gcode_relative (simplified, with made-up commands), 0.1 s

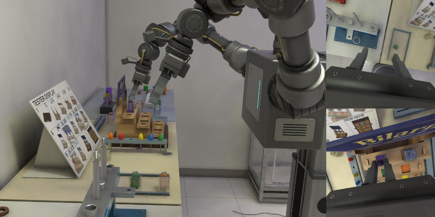R 576 -311 200, 34 1 -94, 1 -100 0, 17. L 453 292 333, 43 0 -90, 0 -100 1, 62. Base. Camera 416 1228 529, 2 -97 -24, -100 -2 2

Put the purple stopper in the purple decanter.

T1 G91 G1 X0.3 Y0.0 Z6.8 A0.0 B0.0 C0.0 S0.0
